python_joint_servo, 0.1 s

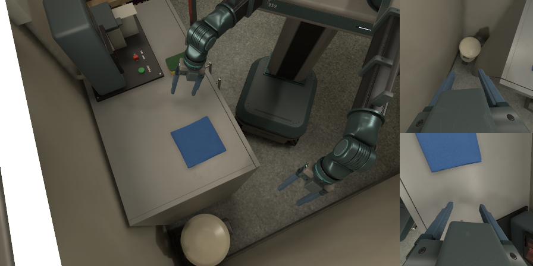R joints 22 49 49 -6 -71 -47, 578 -406 66, 27 -21 -94, 40 -86 31, 65. L joints -7 143 124 11 -67 -13, 802 36 74, 37 -21 -90, -32 -94 9, 57. Torso joints 660. Camera 969 -174 826, -32 -15 -94, -36 93 -2
right.servo_j([0.381, 0.049, 0.049, -0.102, -1.231, -0.820])
right.gripper.move(0.065)
left.servo_j([-0.124, 0.143, 0.124, 0.184, -1.163, -0.223])
left.gripper.move(0.057)
torso.move(0.660)

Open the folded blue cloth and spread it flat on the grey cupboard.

right.servo_j([0.335, 0.056, 0.056, -0.119, -1.205, -1.010])
right.gripper.move(0.063)
left.servo_j([-0.158, 0.142, 0.122, 0.187, -1.115, -0.252])
left.gripper.move(0.055)
